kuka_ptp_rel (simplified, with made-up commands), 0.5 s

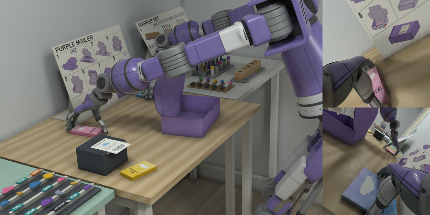R joints 90 30 -77 30 121 -68 -94, 599 -234 791, 1 5 -100, 19 98 5, 96, tips 15 -19 120, 21 111 121, 4 112 122, -13 113 118. L joints 95 20 -94 38 69 -32 27, 717 188 791, 3 0 -100, -100 8 -3, 96, tips 15 23 117, 21 -117 118, 4 -117 119, -13 -118 115. Torso joints 435. Base. Camera -142 1793 1548, 31 -88 -36, -95 -32 -5

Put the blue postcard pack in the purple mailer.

R: PTP_REL {A1 0.04, A2 -0.17, A3 0.01, A4 -0.31, A5 0.00, A6 -0.09, A7 -0.11}
R: GRIP(90.9)
R: SET_thumb({thumb_x 1.0, thumb_y 11.4, thumb_z 3.6})
R: SET_index({index_x 0.0, index_y -5.8, index_z 2.9})
R: SET_middle({middle_x 0.0, middle_y -15.6, middle_z 3.3})
R: SET_ring({ring_x 0.1, ring_y -13.1, ring_z 2.8})
L: PTP_REL {A1 -0.05, A2 -0.29, A3 0.21, A4 -0.69, A5 0.52, A6 0.04, A7 -0.79}
L: SET_thumb({thumb_x -0.1, thumb_y -11.7, thumb_z 7.1})
L: SET_index({index_x 0.0, index_y 13.3, index_z 7.1})
L: SET_middle({middle_x 0.0, middle_y 18.2, middle_z 7.2})
L: SET_ring({ring_x 0.1, ring_y 17.3, ring_z 6.9})
